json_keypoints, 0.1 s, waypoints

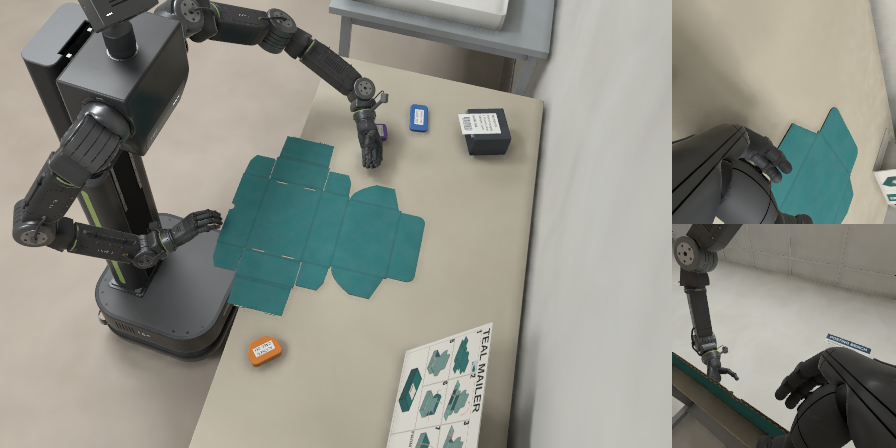R 247 -61 805, 70 60 -38, 29 24 93, 34, tips 13 16 105, 17 62 105, 3 63 105, -10 63 102, -23 65 92. L 588 247 874, 16 -98 8, -52 -1 86, 39, tips 13 -13 104, 18 -65 105, 3 -65 105, -10 -66 102, -23 -68 92. Base. Camera 795 -928 2373, -13 52 -84, 95 32 6
{"right": {"points": [162.6, -133.8, 850.2, 239.2, -68.0, 780.0, 254.7, -54.9, 829.8], "thumb": [12.7, 16.1, 104.6], "index": [17.4, 62.3, 105.3], "middle": [3.5, 62.6, 105.1], "ring": [-10.4, 63.1, 102.3], "little": [-23.0, 64.8, 91.9]}, "left": {"points": [568.4, 364.7, 864.0, 572.7, 246.4, 899.3, 603.2, 247.2, 848.7], "thumb": [12.8, -13.5, 104.4], "index": [17.6, -65.4, 105.4], "middle": [3.4, -64.9, 105.1], "ring": [-10.4, -66.2, 102.3], "little": [-23.0, -67.7, 91.8]}, "base": [0.0, 0.0, 0.000]}

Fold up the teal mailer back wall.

{"right": {"points": [171.5, -127.0, 851.2, 248.2, -61.0, 781.6, 263.2, -48.3, 829.5], "thumb": [12.7, 19.1, 104.6], "index": [17.4, 61.3, 105.3], "middle": [3.4, 62.7, 105.1], "ring": [-10.4, 61.1, 102.3], "little": [-23.0, 62.8, 91.8]}, "left": {"points": [568.5, 364.6, 864.6, 572.2, 246.0, 899.5, 603.0, 246.9, 848.6], "thumb": [12.9, -13.4, 104.5], "index": [17.6, -65.2, 105.4], "middle": [3.4, -64.7, 105.1], "ring": [-10.5, -67.0, 102.2], "little": [-22.9, -68.1, 91.8]}, "base": [-0.1, -0.9, -0.001]}
